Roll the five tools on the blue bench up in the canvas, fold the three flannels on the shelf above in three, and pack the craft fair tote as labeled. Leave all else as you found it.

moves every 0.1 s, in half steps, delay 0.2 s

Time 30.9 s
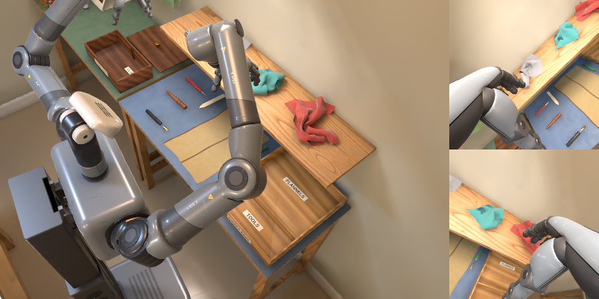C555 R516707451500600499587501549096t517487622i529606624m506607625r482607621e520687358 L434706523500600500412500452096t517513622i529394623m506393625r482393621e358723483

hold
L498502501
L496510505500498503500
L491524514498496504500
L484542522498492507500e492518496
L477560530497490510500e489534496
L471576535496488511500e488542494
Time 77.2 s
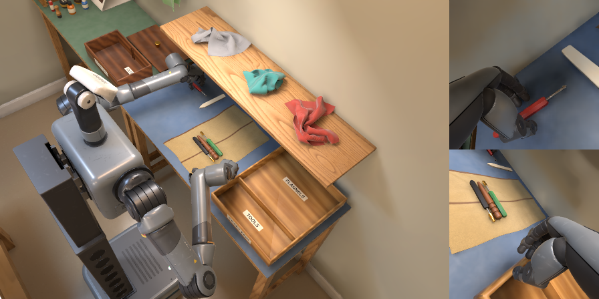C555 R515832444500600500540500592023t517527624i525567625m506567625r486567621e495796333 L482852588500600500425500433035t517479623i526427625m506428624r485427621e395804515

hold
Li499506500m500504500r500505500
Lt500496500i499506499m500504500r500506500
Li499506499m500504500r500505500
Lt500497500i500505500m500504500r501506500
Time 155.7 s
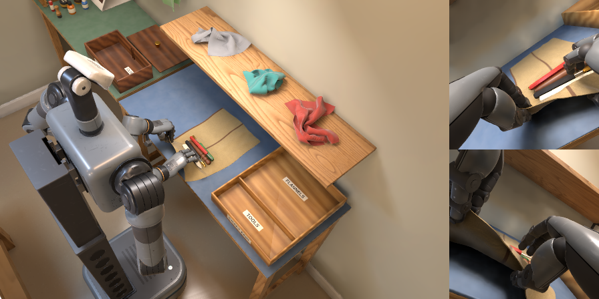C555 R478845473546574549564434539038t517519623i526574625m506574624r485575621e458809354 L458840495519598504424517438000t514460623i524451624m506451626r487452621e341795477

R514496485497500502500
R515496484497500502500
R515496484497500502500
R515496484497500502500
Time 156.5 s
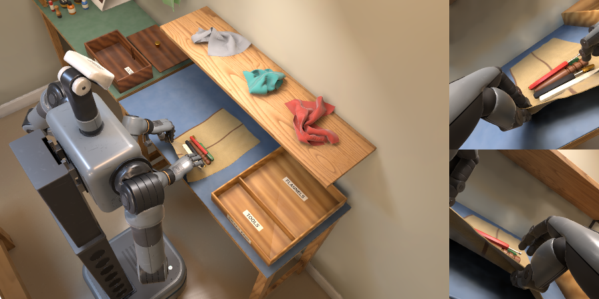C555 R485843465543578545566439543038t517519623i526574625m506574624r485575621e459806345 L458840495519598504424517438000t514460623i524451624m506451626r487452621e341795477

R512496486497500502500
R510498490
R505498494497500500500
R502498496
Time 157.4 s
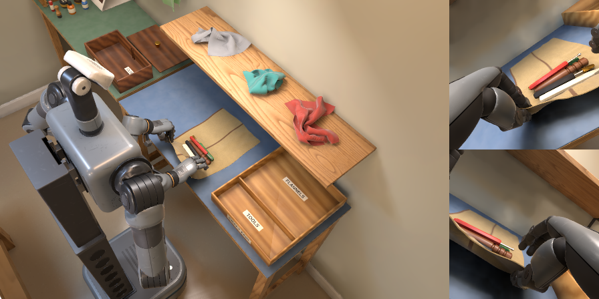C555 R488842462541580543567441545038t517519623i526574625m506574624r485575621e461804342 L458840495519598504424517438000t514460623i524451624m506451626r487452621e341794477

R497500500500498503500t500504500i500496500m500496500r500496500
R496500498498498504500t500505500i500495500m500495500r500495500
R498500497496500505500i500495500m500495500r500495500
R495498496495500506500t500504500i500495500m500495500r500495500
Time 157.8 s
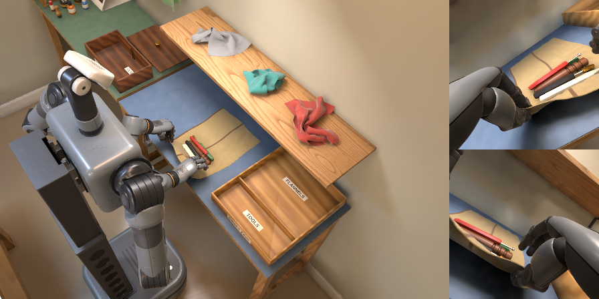C555 R487842461540581543568442546034t517521623i526572625m506572625r485573621e461804342 L458840495519598504424517438000t514460623i524451624m506451626r487452621e341794477

R495498496495500506500t500504500i500495500m500495500r500495500
R494498495495498506500i500495500m500495500r500495500
R494500495495498506500t500504500i500495500m500495500r500495500
R494500495495500506500t500504500i500495500m500495500r500495500
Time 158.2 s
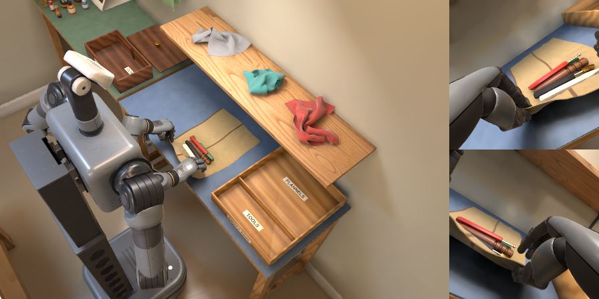C555 R486842461536584540570447548023t517526623i525566625m506566625r486566621e460804341 L458840495519598504424517438000t514460623i524451624m506451626r487452621e341794477

R495498496495500506500t500504500i500495500m500495500r500495500
R496498498t500504500i499495500m500495500r500495500
R499500498497500502500t500504500i499495500m500495500r500495500
R499500498t500504500i499494500m500495500r500495500
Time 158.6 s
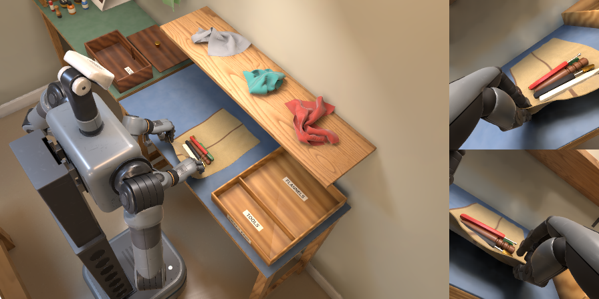C555 R485842459532587537572452550011t517531624i525559625m506559625r486559621e458803340 L458840495519598504424517438000t514460623i524451624m506451626r487452621e341794477

Rt500505500i499494500m500495500r500495500
Rt500505500i499494500m500495500r500495500
Rt500505500i499494499m500495500r500494500
Rt500505500m500495500r501494500
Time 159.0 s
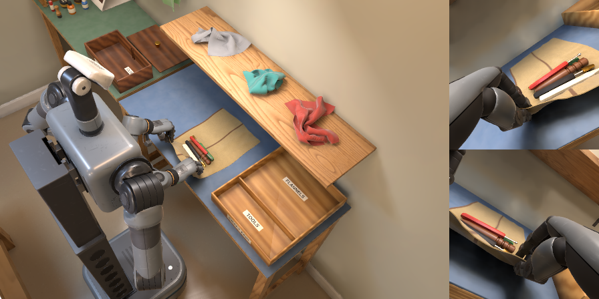C555 R485842459531588536572453551001t517535624i524553625m506554625r487554621e458804340 L458840495519598504424517438000t514460623i524451624m506451626r487452621e341794477

Rt500506500i500496499m500495500
Rt500507500
Rt501509497i500494498m500497498
Rt502522492i499486495m500493496
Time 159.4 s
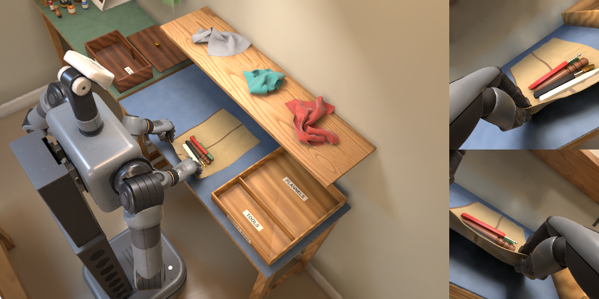C555 R485842459531588536572453551000t517537625i524551625m506549626r487548621e458804340 L458840495519598504424517438000t514460623i524451624m506451626r487452621e341794477

Rt504533484i498480491m500489494
Rt505536482i498479489m500488493
Ri498479490
hold
R503498500498500504500 L501498502
R505494504493500508500 L502496503
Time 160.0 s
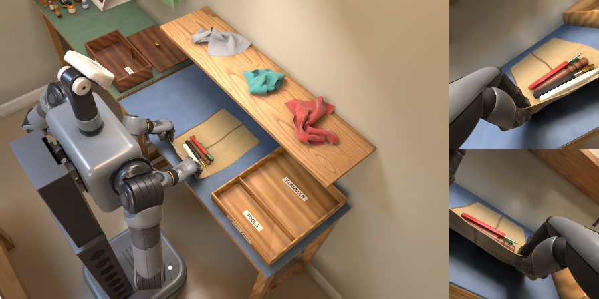C555 R485842459531588536572453551000t516539624i524550625m506549625r487548621e458804340 L458840495519598504424517438000t514460623i524451624m506451626r487452621e341794477

R509490506488498511500 L504494505498500501500
R513484508486498515500 L505492506
R516482508485498519500 L509490508498502501500
R516482508481498522500 L510488510498502504500
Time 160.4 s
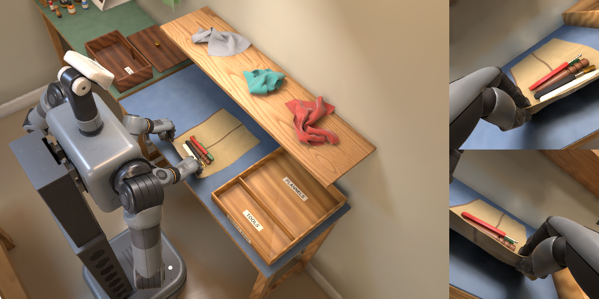C555 R486841460525592531575461554000t516539624i524549625m506549625r487547621e457805342 L459839496519598503424517437000t514460623i524451624m506451626r487452621e342795478

R516484511480498520500 L508490511498500504500
R516484511482498519500 L510490513498500504500
R517484510483498518500e522514539 L511490514495500506500
R518486511486498515500e525512539 L514490515493500510500
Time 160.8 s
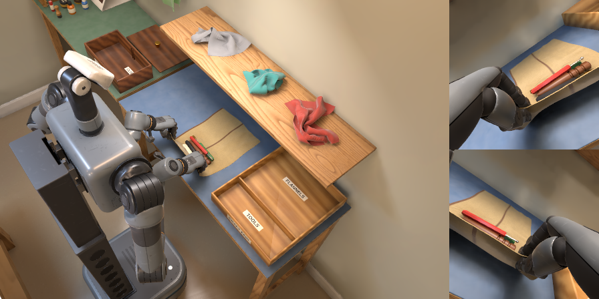C555 R488838462512597521578478558000t516539624i524549625m506549625r487547621e459807348 L461837498517598502423515438000t514460623i524451624m506451626r487452621e344796481

R522490513486500515500m500488494e523510543 L518492517491502514500
R524490515486500515500 L519490518489502516500
R525490516488498514500 L520490520489502516500
R524490515488498514500 L519492518489502516500
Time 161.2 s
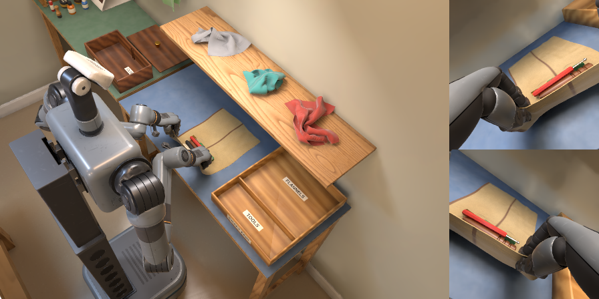C555 R492835464498600509579496561000t516539624i524549625m506549626r487547621e464810359 L464835500509599496422504438000t514460623i524451624m506451626r487452621e352798489

R524492515488500514500 L519492518489502516500
R524494515488500514500 L519492518489502516500
R525496513488500514500 L520496520488502514500
R525500513490500513500 L520502520488502514500
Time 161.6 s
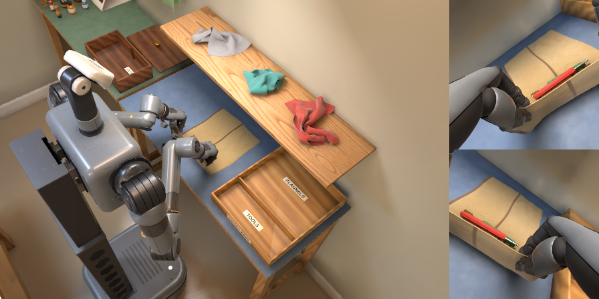C555 R496833468486599500577510563000t516540624i524549625m506549626r487547621e468811369 L468833504498599487421491439000t514460623i524451624m506451626r487452621e362800495

R525504513490500513500e529498538 L520504520489502516500
R524506515490500513500m500488493e535494533 L519504518491502514500
R525506513490500513500e539490531 L520506517491502514500
R525508513488500511500e539488531 L519506518491502514500
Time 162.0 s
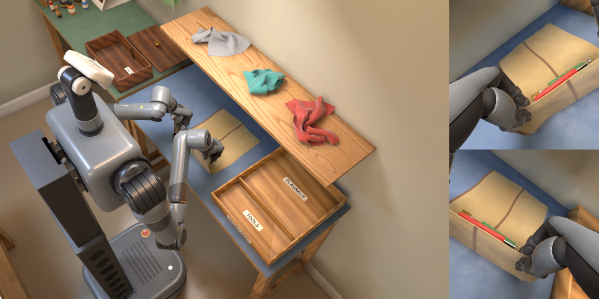C555 R500833471476597493575523562000t516540624i524549625m506549626r487547621e474811377 L472833507488597479422477442000t514460623i524451624m506451626r487452621e372801500

R525510513488500511500e537488529 L519508518490500513500
R524508515491500512500e535486526 L519508518491500512500m500512493
R522510513491502512500e534486522 L518510517491502512500
R523514510490502510500e533486520 L516512515491502512500
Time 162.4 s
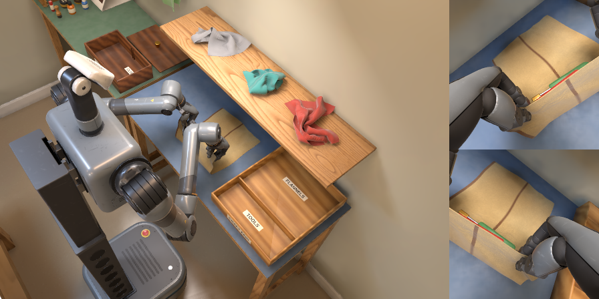C555 R504835474467593485571535561000t516540624i524549625m506549626r487547621e481808384 L476835510479593472424466444000t514460623i524451624m506451626r487452621e381801504

R522516509492500509500e526488521 L515516514491500512500
R520516510492500509500e519490521 L514516515493500510500t507469485
R518518511492502509500e520488523 L514516515493502510500
R520518510492502509500e523484520 L515516516493502510500
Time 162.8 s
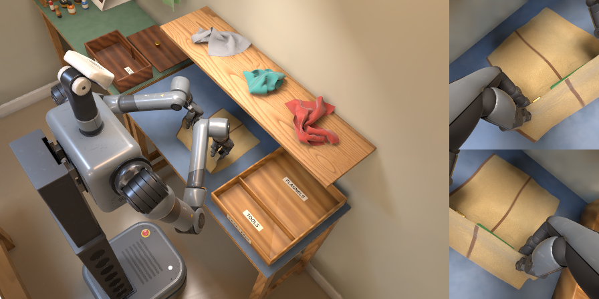C555 R507837477460589479567544559000t516540624i524549625m506549626r487547621e487806389 L480837513471589466427456448000t514460623i524451625m506450626r487452621e388800506

R519516508492500509500e525484516 L515516514493502510500
R518514507493500508500e525484513 L511512512494500509500
R514510505e518490507 L506508508496500505500
R508506501498502501500 L504506505
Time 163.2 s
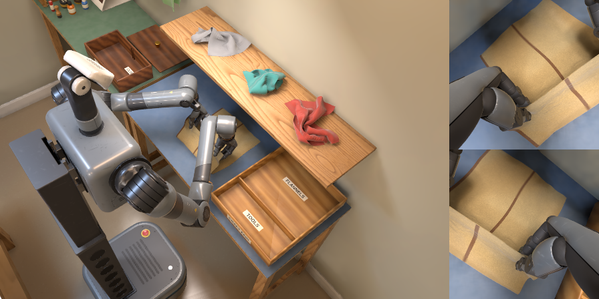C555 R509840479455585474564552557000t516540624i524549625m506549626r487547621e491803392 L482840515465585462429449451000t514460623i524451625m506450626r487452621e394799507

R505504496 L500502503498500501500
R505502496 L498500501
hold
hold
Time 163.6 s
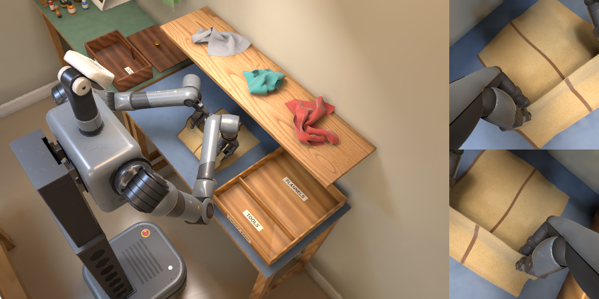C555 R511841480452583472562554556000t516540624i524549625m506549626r487547621e493802394 L483841516462584460431446452000t514459623i524451625m506450626r487452621e396798508

R507504500497502500500 L501502504501500502500
R508506501497502502500 L504504505498500504500
R511508504495502504500 L506508508496500505500
R513508508494500505500e520484513 L510510510495502506500
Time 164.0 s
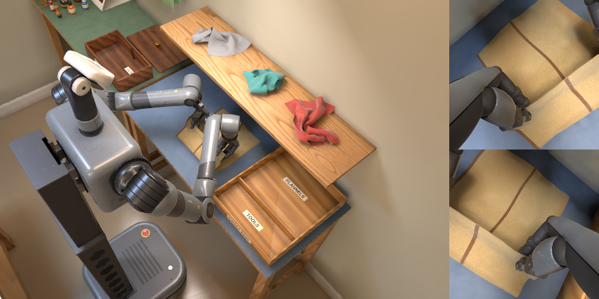C555 R511841480452583471562555556000t516540624i524549625m506549626r487547621e493802394 L484841516462583460431445452000t514459623i524451625m506450626r487452621e397798508

R513508508495500506500e525480513 L511510512496502508500
R514510509495502506500e522482513 L512510509496500508500
R513510508494502505500 L512510509495500506500
R513510508494500505500 L509510508495500506500
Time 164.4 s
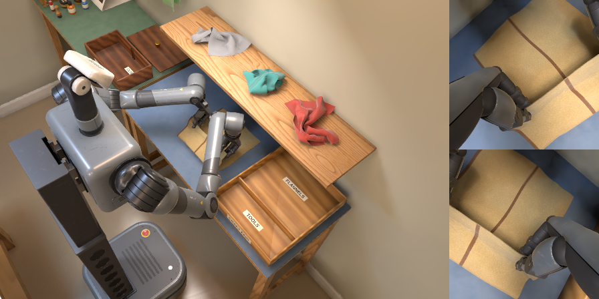C555 R512842482448579468559560554000t516540624i524549625m506550626r487547621e496799397 L486843518457580457434440455000t514459623i524451625m506450626r487452621e401797509

R510510507496500505500 L509508508496500505500
R508512507496500505500 L508510507496502505500
R506510505495500504500 L506510505496502505500
R505510504495500504500e512486509 L505512504496500505500
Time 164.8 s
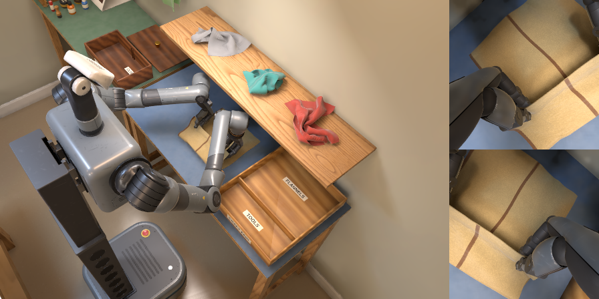C555 R515844483445576465556565552000t516540624i524549625m506550626r487547621e498796401 L488845519454576454436436457000t514459623i524451625m506450626r487452621e406795509

R505510504498500504500e516484505 L504510505498500504500
R507510502498500504500e514486505 L504510505497500502500
R505508504 L504508505497500502500
R504508502498500501500 L504506505
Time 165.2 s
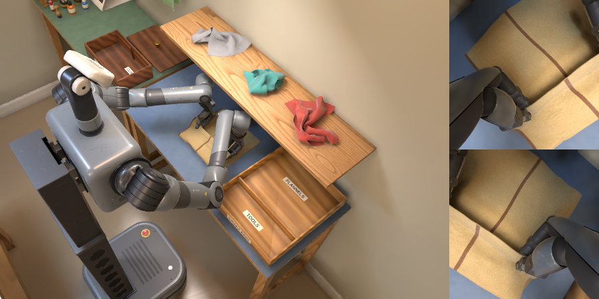C555 R516847484443573463554568550000t516540624i524549625m506550626r487547621e501793404 L489847520451573453438433459000t514459623i524451625m506450626r487452621e410794509

R503506500498500501500 L501504502500500503500
R502502499498500501500 L500504500
hold
R500500500
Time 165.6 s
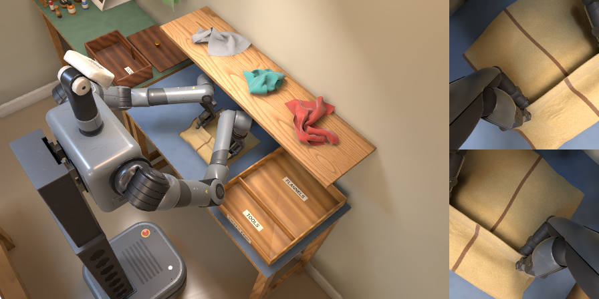C555 R516848485442572462553569549000t516540624i524549625m506550626r487547621e501792405 L490848520450572452440431460000t514459623i524451625m506450626r487452621e412793509

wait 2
Rt505533483i498480490 Lt507470485m500512493
Rt504523490i499489495m500495496r500505500 L500498500t506480491i499511495m500505496r500495500
R502498499t502502497i501505500m500508498r499510500 Lt504499498i501495500m500490500r499490500
Rt501487500i501516501m500514500r498522502 Lt503514501i501484501m500486500r498478502
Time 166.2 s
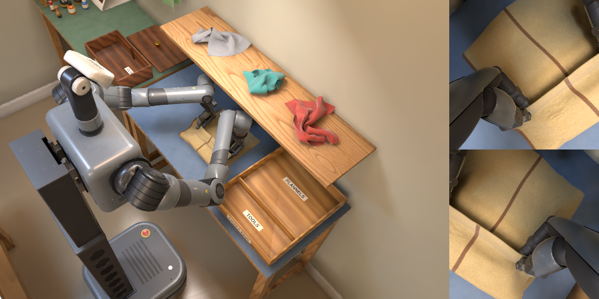C555 R516848485442572462553569549000t516540624i524550625m506550626r487548621e501792406 L490848520450572452440431460000t514459623i524451625m506450626r487452621e412793509

Rt501483500i502518500m500517499r499515500 Lt503517501i502482500m500487499r499485500
Rt500483501i501515499m500513500r499510499 Lt502517501i502484499m500488498r499490499
Rt500493500i501506499m500506499 Lt500507500i501493499m500494499
Rt500499500i500501500m500501500 Lt500501500i500499500
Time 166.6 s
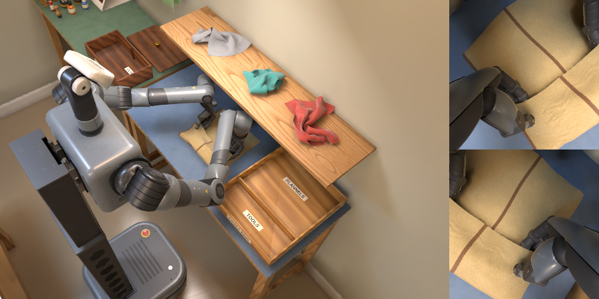C555 R517848485442572462553569549020t517529623i525565625m506565625r486566622e502792405 L490848520450572452440431460019t517471623i525435625m506436625r486434622e412793509

Rr500501500
R500498500 L500498500
R501496502 L501496502m500498501
R502494503 L502496503m500498501
R502494503 L505494504m500499500
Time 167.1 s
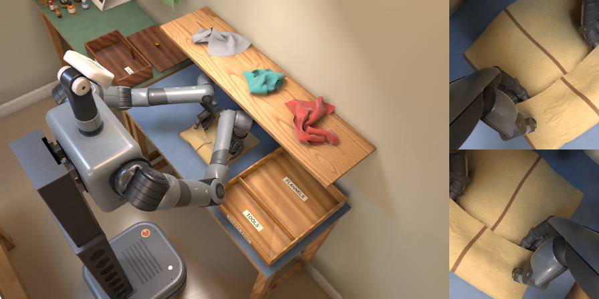C555 R517848485442572462553569549026t517525623i525568625m506568624r486568621e502792406 L490848520450572452440431460026t517475623i525432625m506433624r486432621e412793509

R508494507502500499500 L508494507500500497500
R513494510 L511494512m500501499
R517494512502500499500 L514494515503500498500m500501500
R518494514502500496500 L518494517503500498500
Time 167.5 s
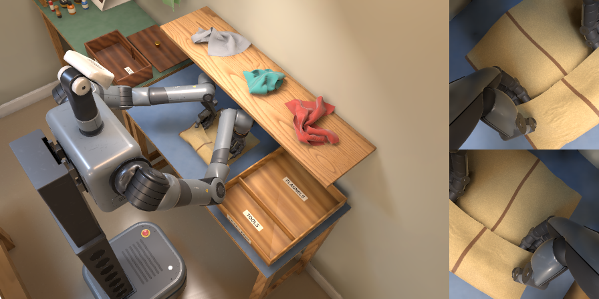C555 R518846486442572462553569550026t517525623i525568625m506568624r486568621e502790407 L491847522450572452439432460026t517475623i525432625m506431625r486432621e414792510

R515492514504502495500 L515492516502500496500
R511488512504502495500 L511488514504500495500
R509482508507500492500 L502482513507500492500
R505478506507500490500 L497478512508498491500
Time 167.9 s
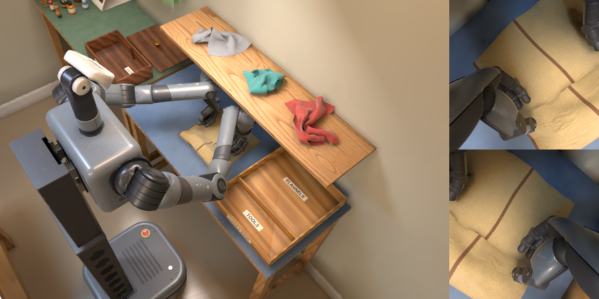C555 R521845488443574463555567550026t517525623i525568625m506568624r486568621e503789409 L494846525452574453438433459026t517475623i525432625m506432625r486432621e416790510

R500478503507502490500 L493478510507498490500
R497480502508502491500 L493480508507500490500
R498488501505500494500 L495486506505500494500
R500494500502500496500
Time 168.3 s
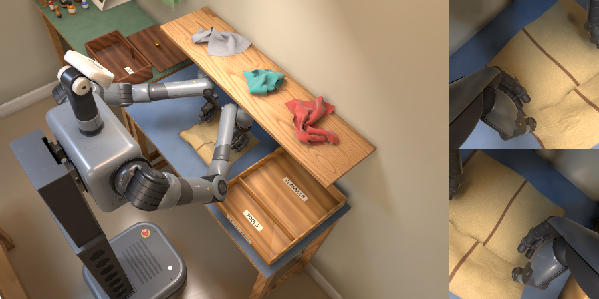C555 R522841490448579468559561553026t517525623i525568625m506568624r486568621e503789407 L494842528457579457434440455026t517475623i525432625m506432625r486432621e412791511

L498498501
R500500500 L500500500500500500500
hold
hold
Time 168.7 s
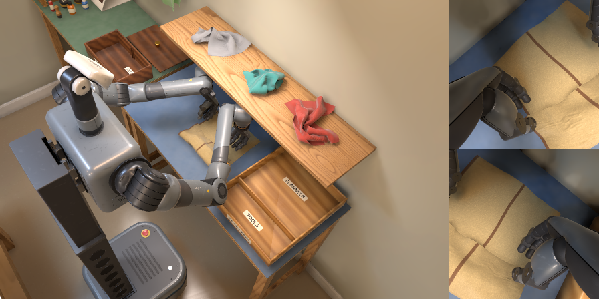C555 R522840490451582470562557554026t517525623i525568625m506568624r486568621e503790405 L493840528459581459432443454026t517475623i525432625m506432625r486432621e410791512

R494498499503500498500t500497500i500503500m500503500r500503500 L491498502502502496500
R487496500507500492500t500491500i501508500m500509500r499509500 L482496503504506492500
R480494497508502487500t500486500i501513500m500514500r499512500 L471496505508510487500
R473492498510502483500t500483500i502516500m500517500r499517500 L462494503508512484500
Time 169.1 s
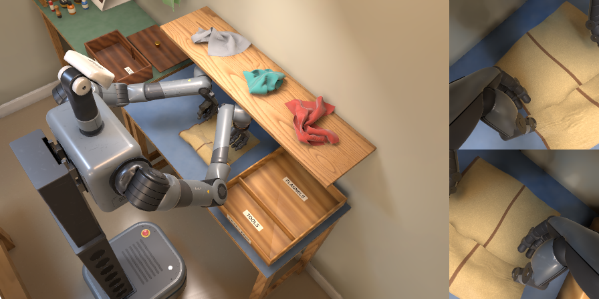C555 R522839491452583471562556555029t517524623i526570625m506569624r485570621e503791405 L492840529461583460431445454026t517475623i525432625m506432625r486432621e409792512

R469494496513502480500t500482500i502517500m500517500r499516500 L456494505508514481500
R469494496514500482500t500484500i502516500m500516500r499516500 L455492507510516480500
R472494496512500483500m500510500 L456494505510516480500
R473494498512502483500 L459494506508514481500e428500497
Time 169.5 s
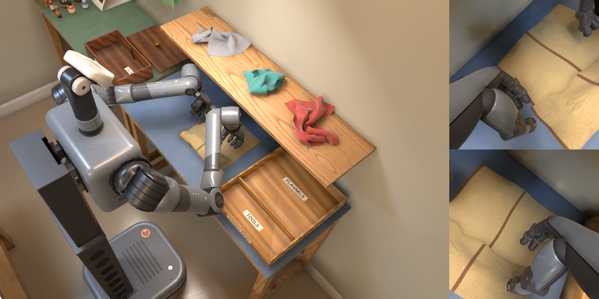C555 R516838490464591480570541559074t517502624i528592625m506592625r483591621e500796396 L483838531469591471419459458026t517475623i525432625m506432625r486432621e392795512

R473496498511502482500r500502500 L458494507510514483500
R470496497511502482500 L458494507510514483500
R470494497513502480500 L461496505508516481500
R472496499513500480500 L462496503508516481500
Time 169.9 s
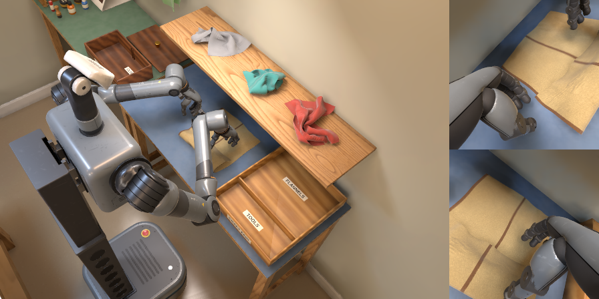C555 R511837490475596487575527561083t517496624i528597625m506597625r483597621e498799392 L476837532478595480411472464026t517475623i525432625m506432625r486432621e380795511

R472498499514500482500e493508478 L464498499507518482500
R474500499514502482500 L468502494504522482500
R474502499514502482500 L471504492504522482500
R473502501514500482500 L473504491504522482500
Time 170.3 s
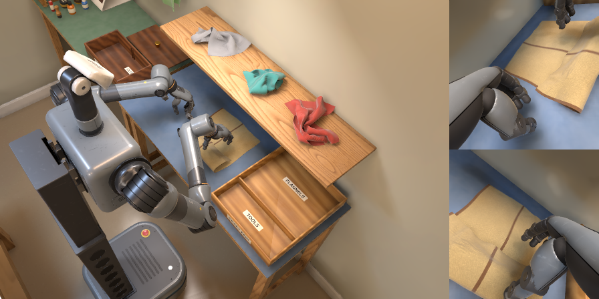C555 R505836490489599498578510562084t517496624i528597625m506597625r483597621e496802387 L468837533490599488404487475026t517475623i525432625m506432625r486432621e367794508

R473502501514500482500 L476506491502522483500
R476502501514500482500 L476506491504522485500
R476502501514500482500 L477506490502522483500
R476502501512502483500 L476506491504522482500
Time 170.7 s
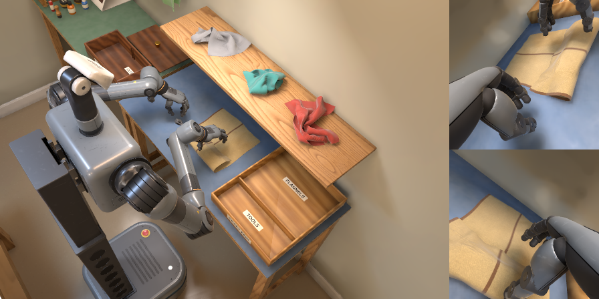C555 R500837491503600508578493562084t517496624i528597625m506597625r483597621e493804383 L463838531501600491400500492026t517475623i525432625m506432625r486432621e356791505

R476502501512502483500 L474506489502520483500
R477504500512500483500 L473506491504522485500
R479504499511500484500 L473506491502524483500
R482502499509500486500 L476506491502522483500
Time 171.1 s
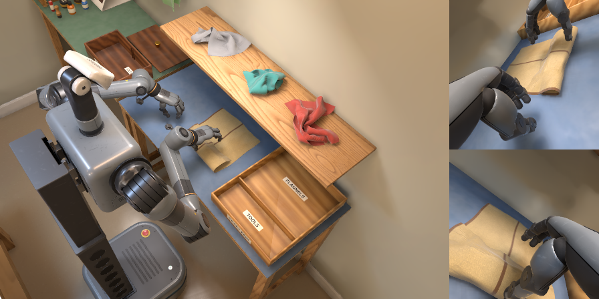C555 R495837491516597518577477559084t517496624i528597625m506597625r483597621e490805381 L458839529512599493401513508026t517475623i525432625m506432625r486432621e348787502

R488500501506500491500 L480506493504520485500
R494502502505500496500 L482504493503516488500
R497502500502500499500 L488502497501510492500
L493502498500506497500
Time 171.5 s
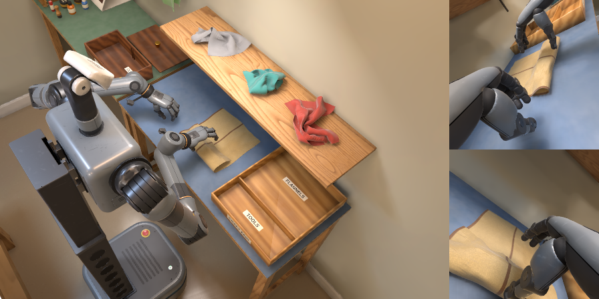C555 R492837492525594524575466557084t517496624i528597625m506597625r483597621e488806379 L453840527524597493407525525026t517475623i525432625m506432625r486432621e342784500

hold
L500500500500500500500
hold
hold
R501502502498500504500e506498505
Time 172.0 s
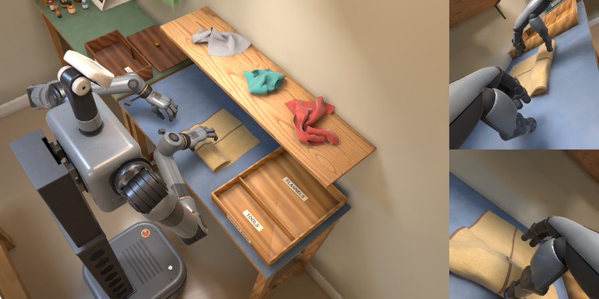C555 R492837491525594523575466557084t517496624i528597625m506597625r483597621e488806379 L453840527525596492408526528026t517475623i525432625m506432625r486432621e342783500

R502506503496500508500
R505512506492500513500
R504514509488500517500
R504514509488498517500
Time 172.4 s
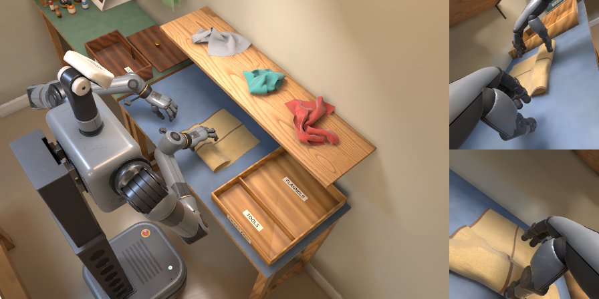C555 R492838492521595521576470558084t517496624i528597625m506597625r483597621e489806380 L453840527525596492408526528026t517475623i525432625m506432625r486432621e342784500

R503516508488498517500
R504518505491500514500
R502518503493500510500
R501520502495500506500
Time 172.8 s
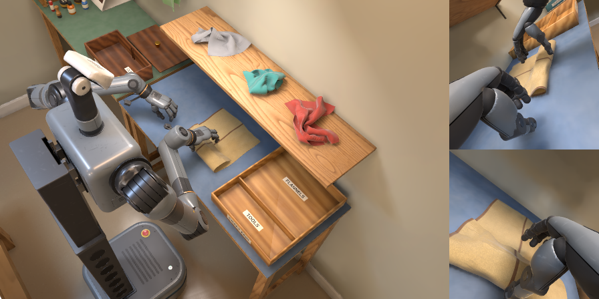C555 R493842493508599513578486561084t517496624i528597625m506597625r483597621e488806383 L453840527525596492408526528026t517475623i525432625m506432625r486432621e342784500

R501520502496500505500
R500522500
R502520499498500501500
R500518500498500501500
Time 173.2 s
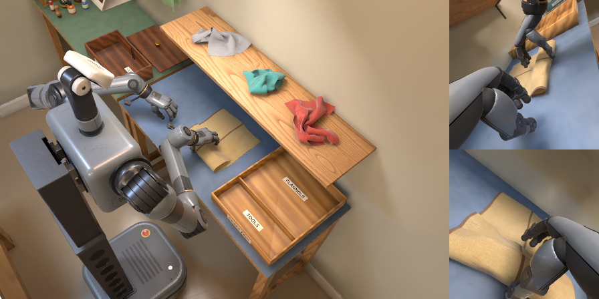C555 R493847494503600509579492561084t517496624i528597625m506597625r483597621e488806385 L453840527525596492408526528026t517475623i525432625m506432625r486432621e342784500

R500516500
R500512500e506496501
hold
hold
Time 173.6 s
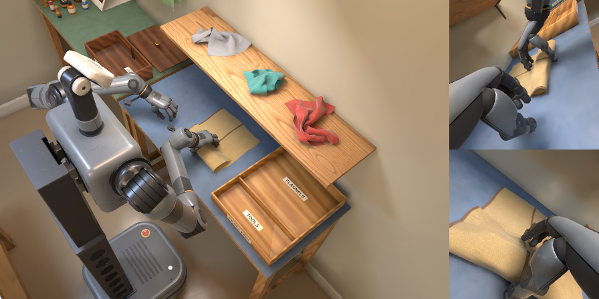C555 R493851494503600508579493561084t517496624i528597625m506597625r483597621e487806385 L453840527525596492408526528026t517475623i525432625m506432625r486432621e342784500

hold
Rt500505500i500496500m500495500r500495500
hold
Rt500505500m500495500r500495500
Rt500505500i500497500m500495500r500495500
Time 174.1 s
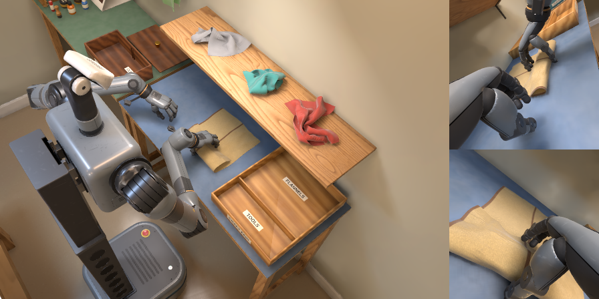C555 R493851494503600508579493561079t517499624i528595625m506595625r483595621e488806385 L453840527525596492408526528026t517475623i525432625m506432625r486432621e342784500

Rt500505500i500497500m500495500r500495500
Rt500505500i500497500m500495500r500495500
Rt500504500i500497500m500495500r500495500
Rt500504500i500497500m500495500r500495500
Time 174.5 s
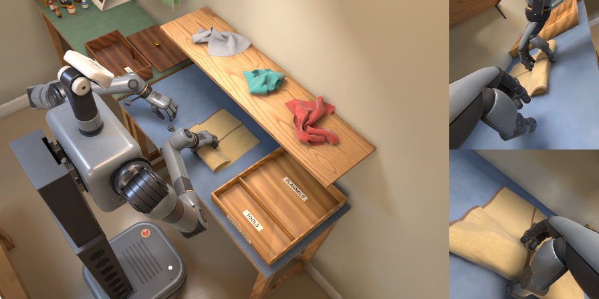C555 R493851494503600508579493561068t517505624i528591625m506588625r484588621e488806385 L453840527525596492408526528026t517475623i525432625m506432625r486432621e342784500

Rt500504500i500497500m500495500r500495500
R500500500t500504500i500496500m500495500r500495500
Rt500504500m500495500r500495500
Rt500504500i500496500m500495500r500495500
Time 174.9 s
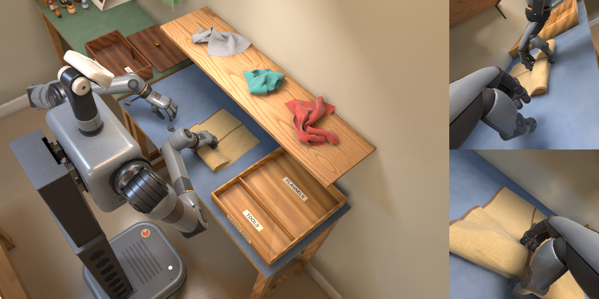C555 R493851494503600508579493561060t517508624i527587625m506583625r484582621e488806385 L453840527525596492408526528026t517475623i525432625m506432625r486432621e342784500

Rt500505500i500496500m500495500r500495500
Ri500496500m500495500r500495500
Rt499500500i500496500m500494500r500495500
Ri500495500r500495500
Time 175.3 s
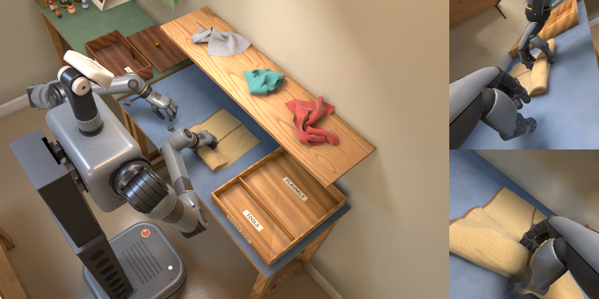C555 R493851494503600508579493561055t517509624i527582625m506580625r485579621e488806385 L453840527525596492408526528026t517475623i525432625m506432625r486432621e342783500

Rt500501500i500495500m500494499r500494500
R500502500500500503500t500501500i499494500m500493499r500494500
Ri499494500r501494500
Rt500502500i499494500r501494499
